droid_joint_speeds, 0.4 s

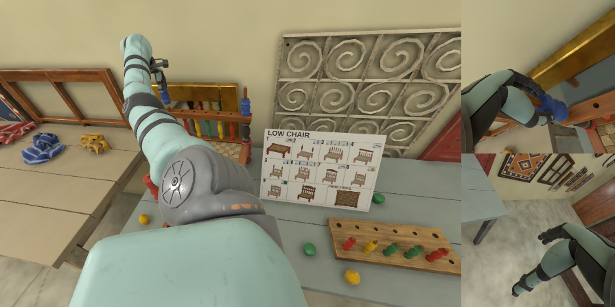R joints 57 -3 21 107 60 -163 63, 534 -211 399, -1 0 -100, 100 0 -1, 81, tips 13 -10 103, 18 89 104, 3 90 105. L joints -50 68 99 36 75 -86 18, -146 881 382, 1 0 -100, -4 -100 0, 29, tips 13 -17 104, 20 -58 105, 5 -59 106. Torso joints 298. Base. Head 81 43. Camera 40 85 712, 6 72 -69, 99 -15 -7

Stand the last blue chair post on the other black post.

[0.00, 0.00, 0.00, 0.00, 0.00, 0.00, 0.00, 0.00, 0.000, 0.000, 0.000, 0.000, 0.000, 0.000, 0.000, 0.000, 0.000, 0.03, -0.03, -0.04, 0.03, -0.03, 0.03, 0.03, 0.82, 0.000, 0.000, 0.000, 0.000, 0.000, 0.000, 0.000, 0.000, 0.000, 0.000, 0.000, 0.000, 0.000, 0.00, 0.00]
